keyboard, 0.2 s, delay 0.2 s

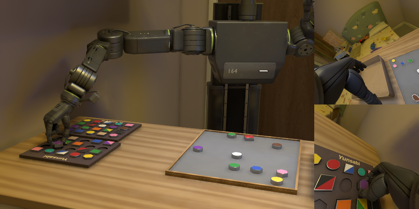R -290 384 1162, 0 100 1, -77 0 -63, 12, tips 13 23 104, 13 58 105, 5 37 56, -8 35 50, -18 34 45. L 423 42 1145, 0 100 0, -5 0 100, 81, tips 13 10 103, 18 -89 104, 3 -90 105, -11 -90 102, -24 -88 86. Base. Camera 415, 0 23 97, 100 -1 0

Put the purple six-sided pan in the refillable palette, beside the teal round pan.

R> f1 x12
